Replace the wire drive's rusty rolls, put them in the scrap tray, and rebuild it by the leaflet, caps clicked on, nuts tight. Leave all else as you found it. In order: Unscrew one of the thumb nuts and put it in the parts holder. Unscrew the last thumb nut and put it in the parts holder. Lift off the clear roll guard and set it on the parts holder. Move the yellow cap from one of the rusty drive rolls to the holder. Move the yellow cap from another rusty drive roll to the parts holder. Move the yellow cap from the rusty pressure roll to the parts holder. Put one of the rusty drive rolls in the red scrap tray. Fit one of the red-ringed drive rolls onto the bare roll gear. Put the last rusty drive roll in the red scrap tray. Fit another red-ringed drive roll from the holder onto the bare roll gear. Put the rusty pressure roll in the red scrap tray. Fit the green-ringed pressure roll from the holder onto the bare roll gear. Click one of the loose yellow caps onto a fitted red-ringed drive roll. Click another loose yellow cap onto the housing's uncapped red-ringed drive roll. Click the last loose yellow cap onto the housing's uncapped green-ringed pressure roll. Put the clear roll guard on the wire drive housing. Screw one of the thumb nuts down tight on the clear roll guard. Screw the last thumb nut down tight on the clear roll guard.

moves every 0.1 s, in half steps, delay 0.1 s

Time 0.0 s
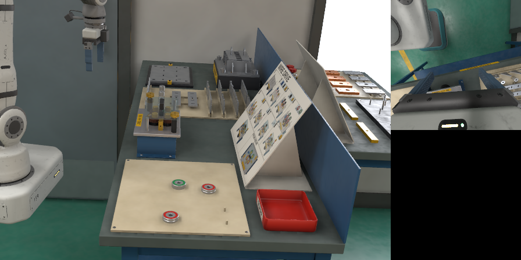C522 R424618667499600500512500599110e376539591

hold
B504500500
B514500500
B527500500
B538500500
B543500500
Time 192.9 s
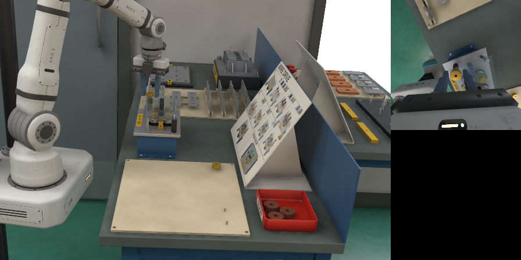C522 R471639660500600500597500476035e414541599

R500500500
hold
hold
hold
R500500500500452500500
R500500500500406500500
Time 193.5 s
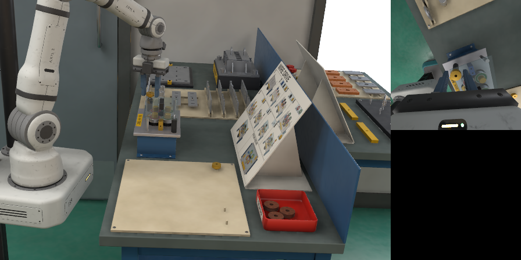C522 R471639660500600500597500476035e414541599

R500500500499378501500
R500500500499374501500
R500500500499372501500
R500500500500372500500
R499498499500372500500
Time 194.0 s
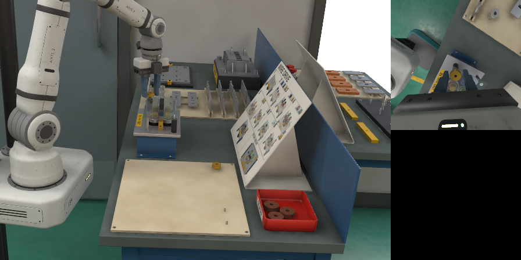C522 R471639660500600500575500567035e414541600

R500500500500372500500
R500500500499372501500
R500500500499372501500
R500500500499372501500
R500500500500370500500
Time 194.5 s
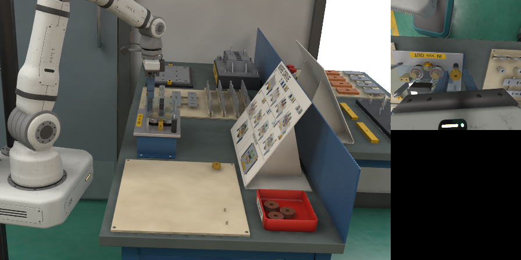C522 R471639660500600500473500596035e414541599

R500500500500370500500
R500498500500372500500
R500498500499372501500
R500500500499372501500
R500500500500372500500
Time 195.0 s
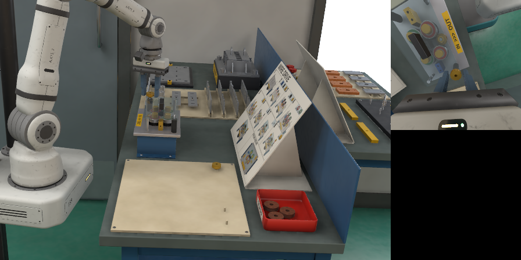C522 R471639660500600500401500517035e414541599

R500500500500372500500
R499500499500372500500
R500500500500372500500
R500500500500372500500
R500498500500372500500
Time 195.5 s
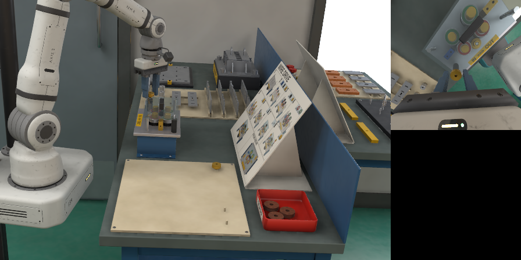C522 R471639660500600500442500419035e414541599

R500500500499374499500
R500500500500384500465
R500500500500426500500
R500500500500470500500
hold
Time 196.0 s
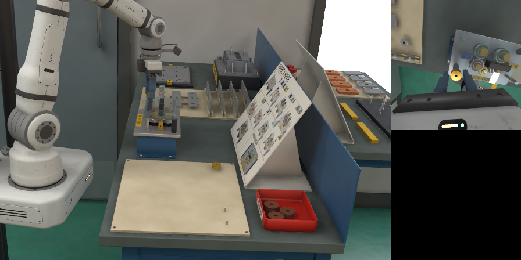C522 R471639660500600500535500406033e414541599

hold
hold
R499500501500508500500
R499500501500546500500
R499500501500590500500
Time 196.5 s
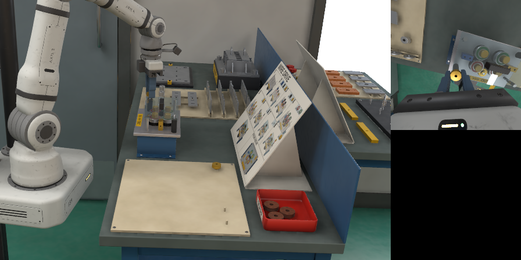C522 R471639660500600500536500407025e414541599

R499500501500620500500
R499500501500628500500
R499500501501630499500
R499500501501630499500
R499500501501630499500
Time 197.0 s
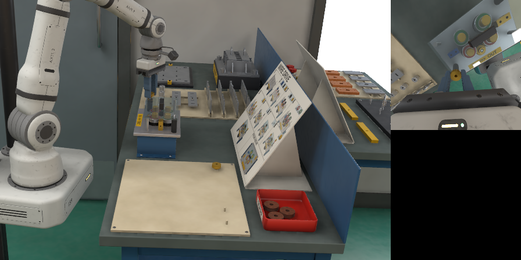C522 R471639660500600500445500416025e414541600

R499500501501630499500
R499500501501630499500
R500500503501630499500
R500500503501630499500
R500500503501630499500
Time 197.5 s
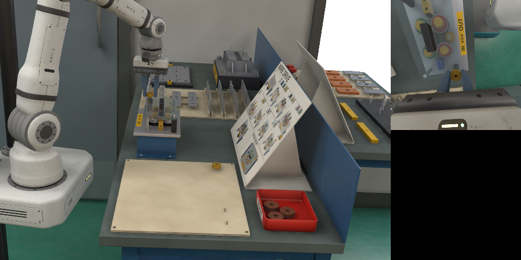C522 R471639660500600500401500513025e414541600

R500500503501630499500
R501500501500630497500
R501500501500630497500
R501500501500630497500
R501500501501630499500
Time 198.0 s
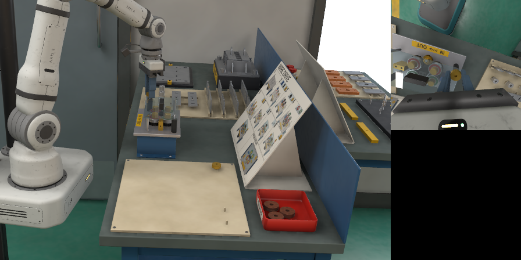C522 R471639660500600500469500595025e414541600

R501500501501630499500
R501500501501630499500
R500500500501628499500
R500500500501628499500
R500500500501628499500
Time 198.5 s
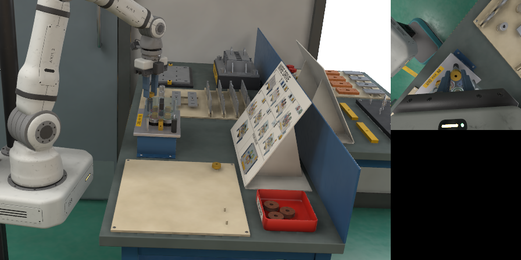C522 R471639660499600500573501569025e414541600

R500500500500626497500
R500500500500614497510
R500500500500574497500
hold
R500498500500506500500
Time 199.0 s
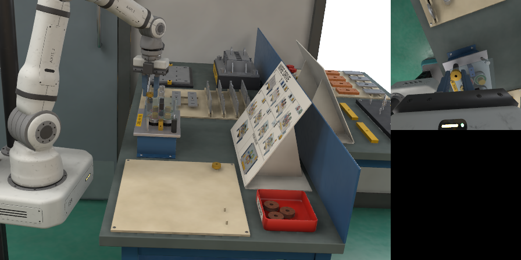C522 R471640660500600500598500479030e414541600

R500498500500492500500
R500500500500454500500
R500500500500410500500
R500500500500382500500
R501500499500374500500
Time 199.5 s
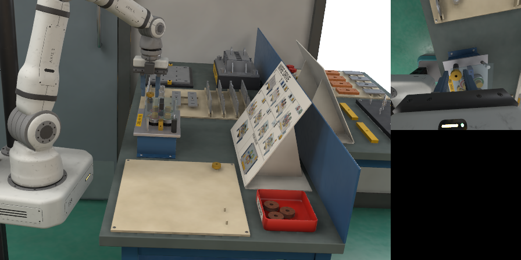C522 R471639660500600500600500506035e414541600

R499500499499372501500
R500500500499372501500
R500500500499370501500
R500500500500370500500
R500498500500372500500
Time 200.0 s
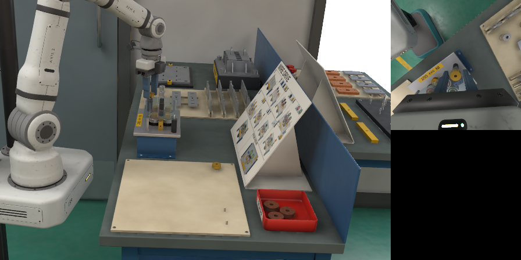C522 R471640660500600500538500592035e414541600

R500498500500372500500
R500500500499372501500
R500500500499372501500
R500500500499372501500
R500500500500372500500
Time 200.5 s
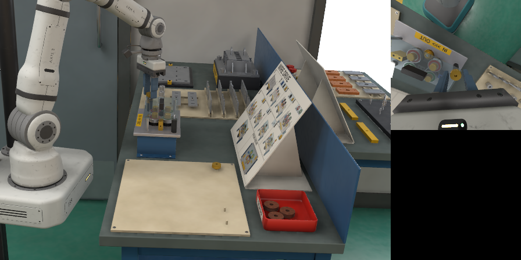C522 R471639660500600500434500575035e414541600

R500500500500372500500
R500500500500372500500
R500500500500370500500
R500500500500370500500
R500498500500372500500
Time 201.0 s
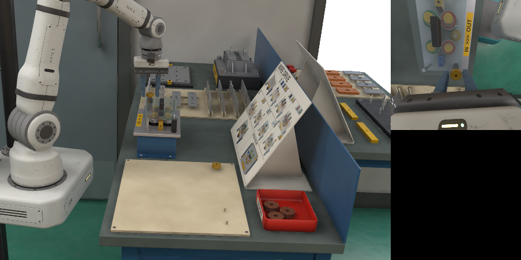C522 R471640660500600500404500472035e414541599

R500498500499372499500
R500500500499372499500
R499500499499372501500
R500500500499374501500
R500500500500386500465
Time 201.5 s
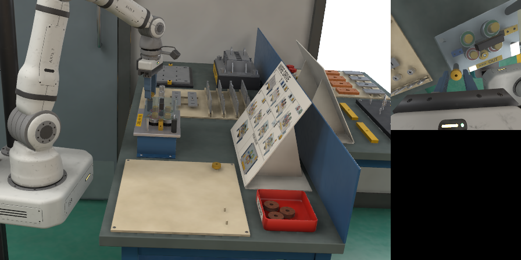C522 R471639660500600500483500401035e414541599

R500500500500426500500
R499500499500470500500
hold
hold
hold
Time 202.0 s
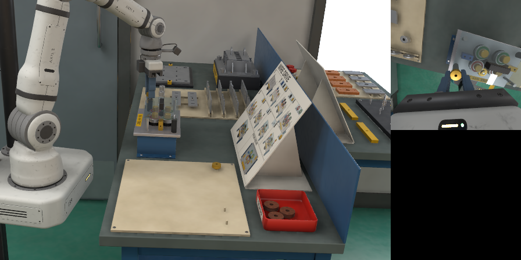C522 R471639660500600500537500407025e414541599

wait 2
R500500500500546500500
R500500500500594500500
R500500500501622499500
R500500500501626499500
R500500500501628499500
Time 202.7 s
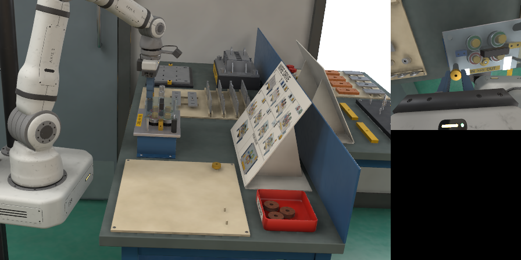C522 R471639660500600500486500401025e414541599

R500500500501628499500
R500500500501628499500
R500500500501628499500
R500500500501628499500
R500500500501630499500
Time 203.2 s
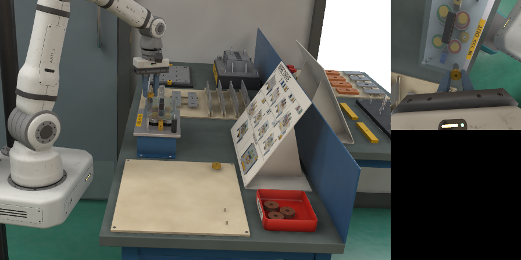C522 R471640660500600500405500469025e414541600

R500500500501630499500
R500500500500628497500
R500500500500628497500
R500500500500628497500
R500500500501628499500
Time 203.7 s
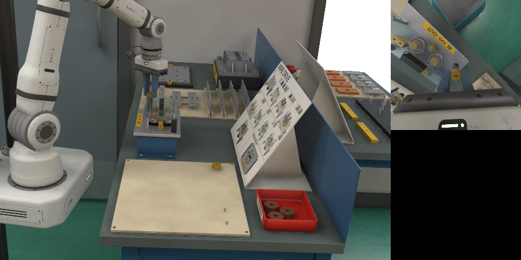C522 R471640660500600500431500573025e414541600

R500500500500628500500
R500500500500630500500
R500500500501630499500
R499500501501628499500
R499500501501628499500
